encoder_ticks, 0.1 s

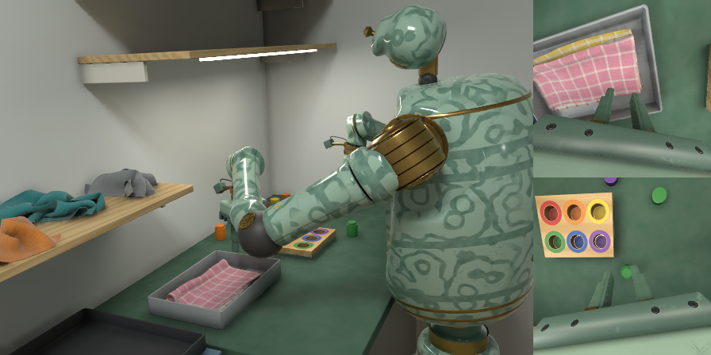R joints 7 60 5 135 108 -125 71, 373 -355 139, 24 5 -97, 18 -98 -1, 30. L joints 64 10 -58 88 99 -137 83, 514 44 99, 11 2 -99, -47 -88 -7, 28. Torso joints 311. Base. Camera -109 1133 579, 43 -87 -24, -90 -43 -5
2129,2733,2106,3583,3273,623,2857,30,2779,2164,1383,3044,3172,492,2989,28,311,0,0,2048

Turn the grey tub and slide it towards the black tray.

2129,2732,2107,3582,3273,624,2856,30,2792,2118,1378,2969,3153,521,3051,28,311,0,0,2048
